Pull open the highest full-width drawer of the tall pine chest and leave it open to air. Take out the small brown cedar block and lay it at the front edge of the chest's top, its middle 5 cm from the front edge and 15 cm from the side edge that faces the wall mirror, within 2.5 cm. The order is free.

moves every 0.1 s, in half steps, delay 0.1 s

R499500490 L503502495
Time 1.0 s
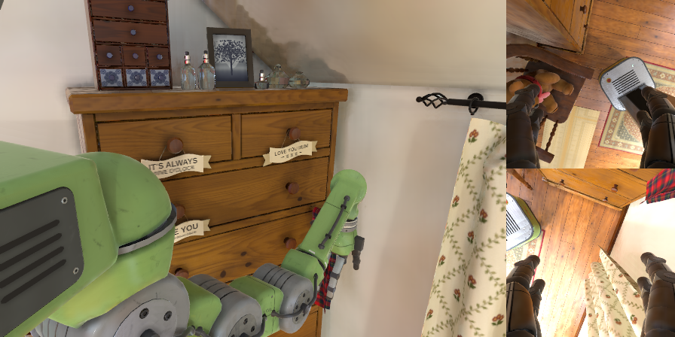C516 R554624436500600508565494576126t518426647i518574647m482574647r482426647e513595371 L385641401508599508566501424126t518574647i518426647m482426647r482574647e369614324

R499494490 L504498494
R498478492e491466518 L503484495e508480525
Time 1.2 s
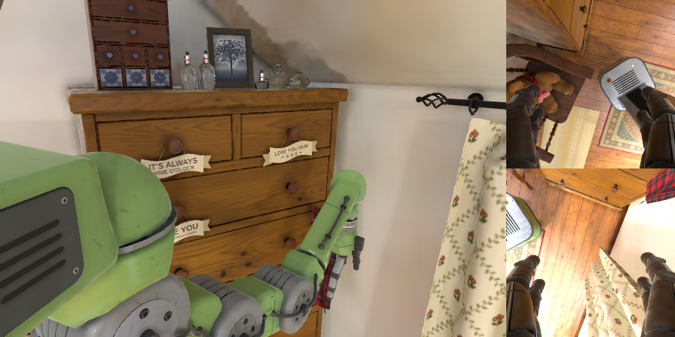C516 R554625436500600508565494576126t518426647i518574647m482574647r482426647e513595371 L385641401508599508566501425126t518574647i518426647m482426647r482574647e369613324

R498462492e491448518 L503468495e508464525
R497452490e490440516 L503456497e508452525
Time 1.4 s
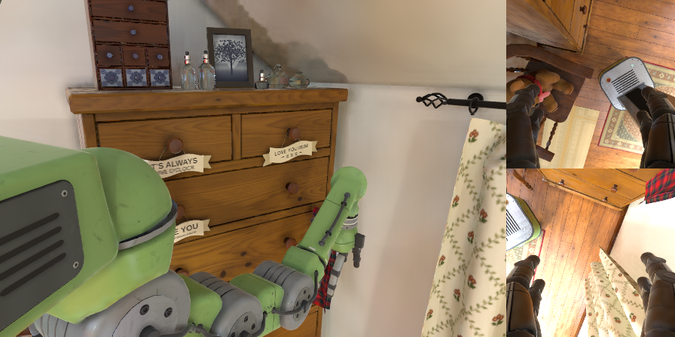C516 R554621436500600508565494576126t518426647i518574647m482574647r482426647e514594371 L385638401508599508566501425126t518574647i518426647m482426647r482574647e369612324

R496454489e490444516 L503458495e508452525
R497460490e491448518 L504466494e508460525
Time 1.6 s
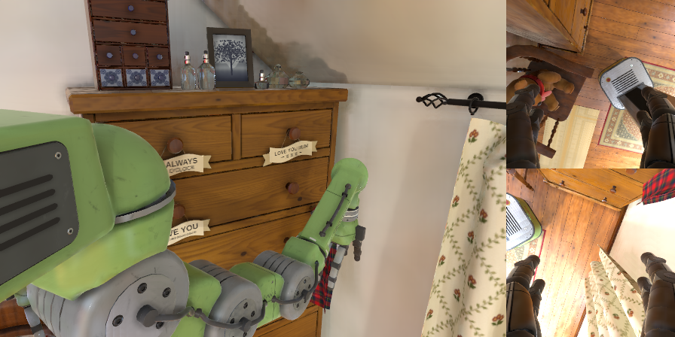C516 R554615436500600508565494576126t518426647i518574647m482574647r482426647e513586371 L385631401508599508566501424126t518574647i518426647m482426647r482574647e369604324

R499478490e491464518 L504482494
hold
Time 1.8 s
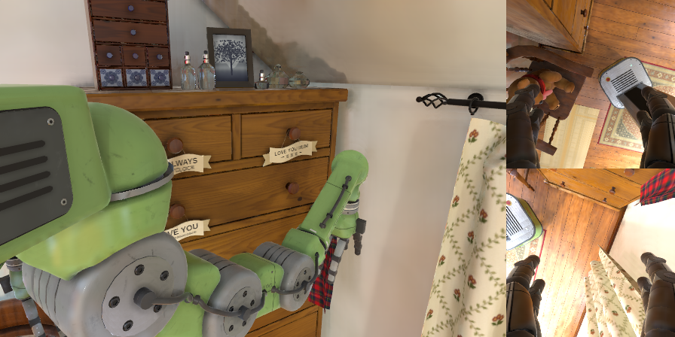C516 R554612436500600508565494576126t518426647i518574647m482574647r482426647e513584371 L385629401508599508566501424126t518574647i518426647m482426647r482574647e369602324

hold
hold
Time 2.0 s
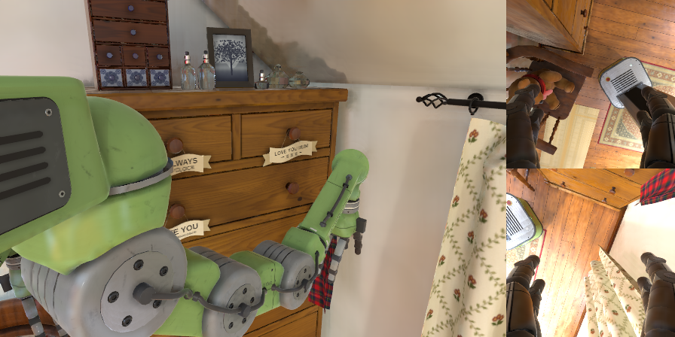C516 R554613436500600508565494576126t518426647i518574647m482574647r482426647e513583371 L385629401508599508566501424126t518574647i518426647m482426647r482574647e369601324

hold
R495498491499498498500
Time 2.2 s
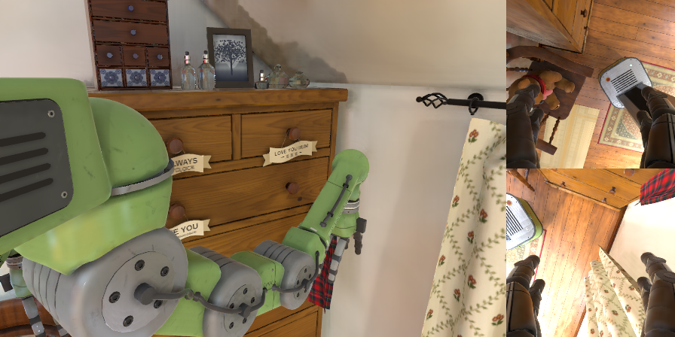C516 R554613436500600508565494576126t518426647i518574647m482574647r482426647e513583371 L385629401508599508566501424126t518574647i518426647m482426647r482574647e369601324

R487502498493492490500t500506500i500494500m500494500r500506500
R475508506485486480500t500512500i500489500m500489500r500511500
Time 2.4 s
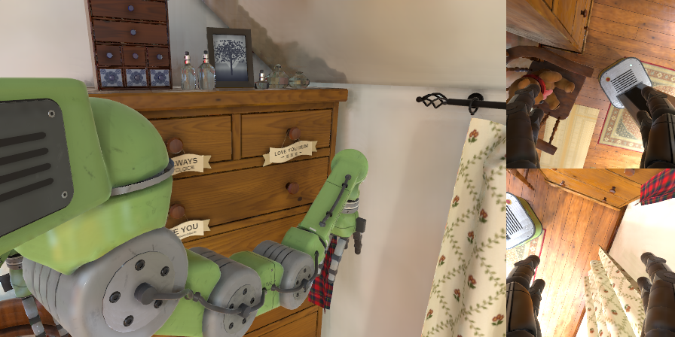C516 R554613436501600508564494577126t518426647i518573647m482573647r482427647e513583371 L385629401508599508566501424126t518574647i518426647m482426647r482574647e369601324

R466514513477478467500t500511500i500489500m500489500r500511500
R460516519472472459500t500509499i500490499m500490499r500510499
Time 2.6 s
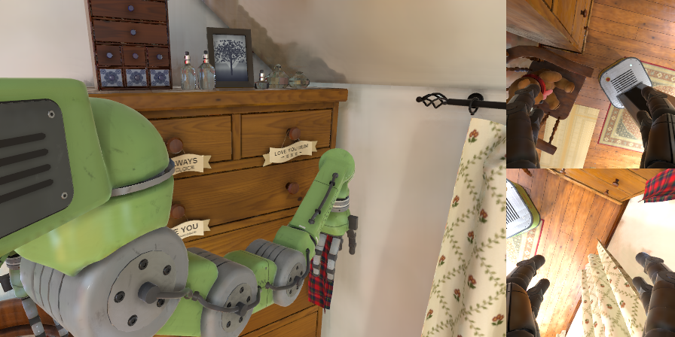C516 R550614438513599499556493583110t518437647i518563647m482563647r482437647e507584375 L385629400508599508566501425126t518574647i518426647m482426647r482574647e369601324

R460512519470470453500t500506500i500489500m500489500r500511500
R463508514470470453500t500505500i500489500m500489500r500511500
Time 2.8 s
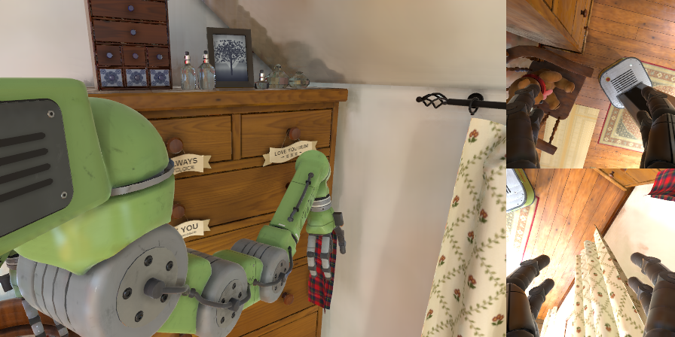C516 R548616441525596493548494588101t518441647i518558647m482558647r482442647e503585377 L385629401508599508566501425126t518574647i518426647m482426647r482574647e369601324

R470502510472468452500t500505500i500488500m500488500r500512500 L504502494
R475498508472468452500t500507500i500489500m500489500r500511500
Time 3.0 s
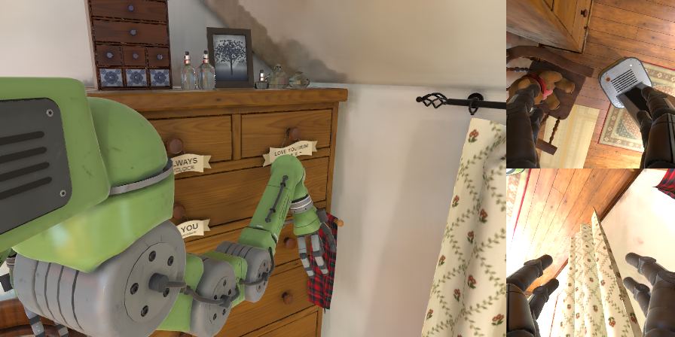C516 R544616443543589486537497593091t518444647i518552647m482552647r482449647e495587379 L385629401508599508566501424126t518574647i518426647m482426647r482574647e369601324

R479494507471468450500t500508500i500489500m500489500r500511500
R483490507473468450500t500508500i500495500m500495500r500505500
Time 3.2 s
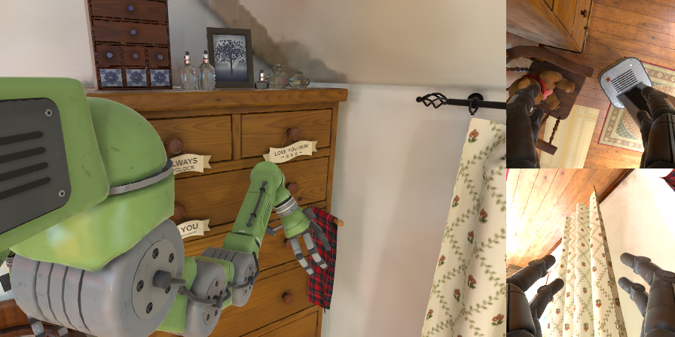C516 R542615444559579484525501597080t518449647i518545647m482545647r482455647e489590380 L385629401508599508566501424126t518574647i518426647m482426647r482574647e369601324

R485488507474468452500t500509500i500495500m500495500r500505500
R487486504474466452500t500509500
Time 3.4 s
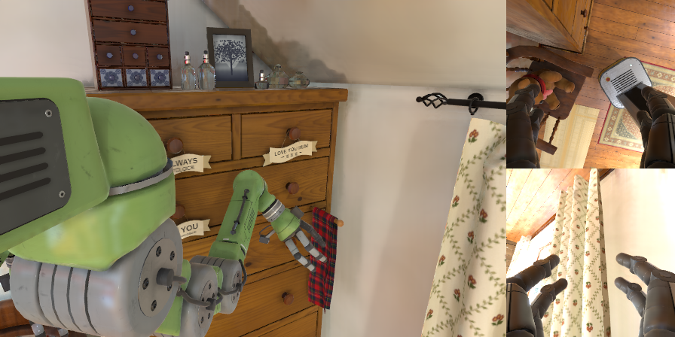C516 R541613445574565485514507599071t518454647i518541647m482541647r482459647e483594379 L385629401508599508566501424126t518574647i518426647m482426647r482574647e369601324

R490484503476466451500t500501500i500494499m500494499r500506499
R494486502476466451500t500509499i500482497m500482497r500518497
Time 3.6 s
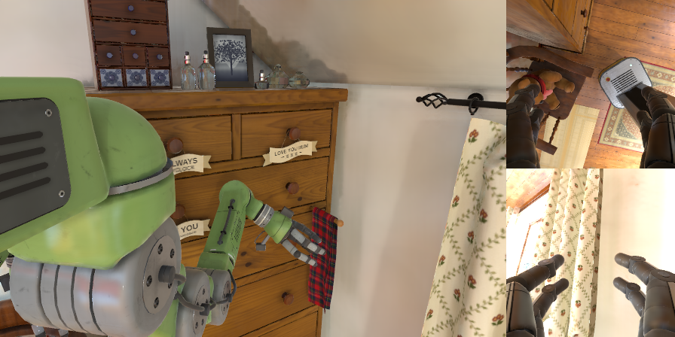C516 R540611447586550490503515599063t518460647i518539647m482539647r482461647e478599376 L385629401508599508566501424126t518574647i518426647m482426647r482574647e369601324

R496486501475464454500t500502500i500498500m500498500r500502500
R496488499475464454500t500502500i500505501m500505501r500495501
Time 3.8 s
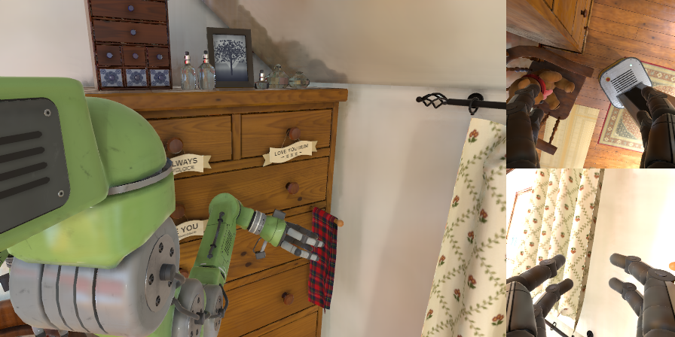C516 R539609448594534497495524597050t518463646i518529645m482529645r482471645e475604372 L385629401508599508566501425126t518574647i518426647m482426647r482574647e369601324

R497490499475464454500
R497492497473462454500r500495500
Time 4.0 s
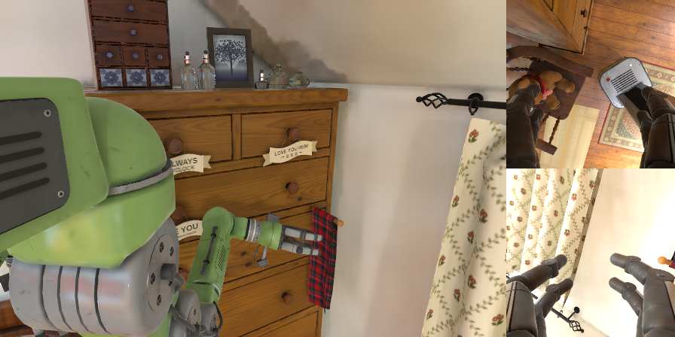C516 R538606448598518507487534593056t518462647i518535647m482535647r482465647e473609366 L385629401508599508566501425126t518574647i518426647m482426647r482574647e369601324

R496494493473462456500i500502500m500502500
R494498489473460456500
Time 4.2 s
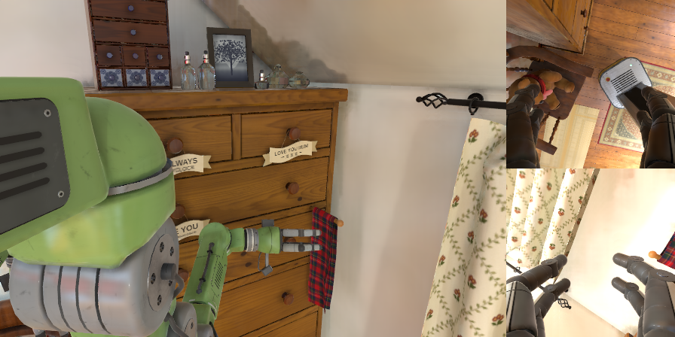C516 R537605449598504520481546587058t518462647i518537647m482537647r482463647e472615359 L385629401508599508566501424126t518574647i518426647m482426647r482574647e369601324

R492500488473460456500
R487500485472458459500
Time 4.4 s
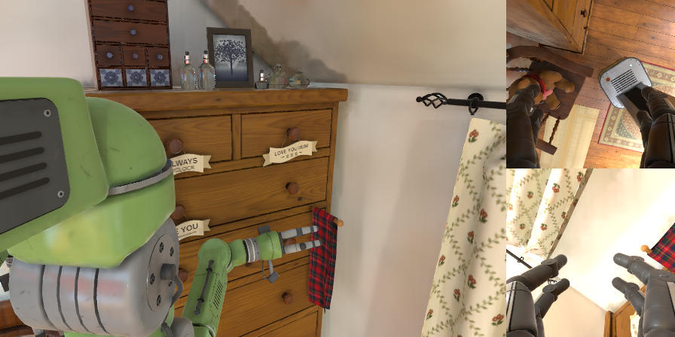C516 R536604449594491534477558578059t518462647i518538647m482538647r482462646e471620350 L385629401508599508566501424126t518574647i518426647m482426647r482574647e369601324

R479498481473458460500
R470498480473458460500
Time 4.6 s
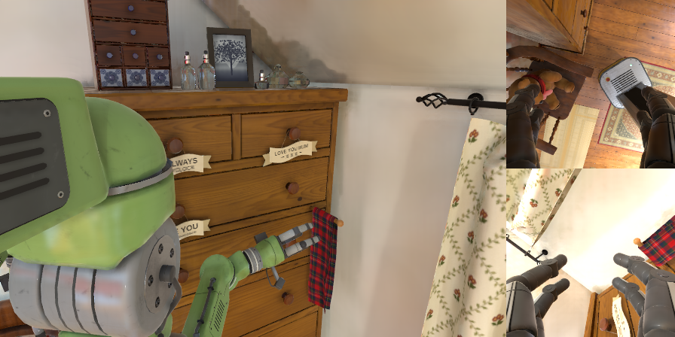C516 R534603448585483549475569568059t518462647i518538647m482538647r482462646e471624341 L385629401508599508566501424126t518574647i518426647m482426647r482574647e369601324

R462494481474456460500
R452490482476456459500
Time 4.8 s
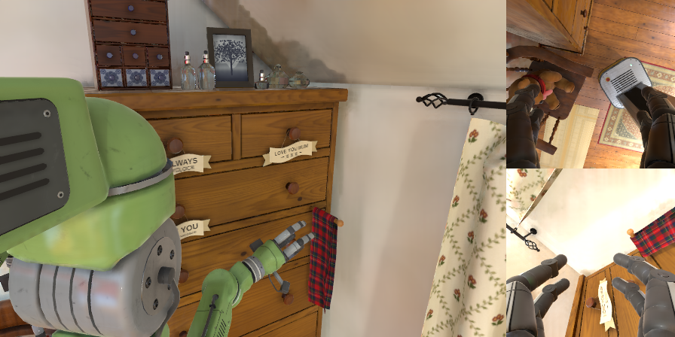C516 R528602447570476567476581554059t518462647i518538647m482538647r482462646e470627326 L385629401508599508566501425126t518574647i518426647m482426647r482574647e369601324

R442486483478456459500
R436484483478458457500
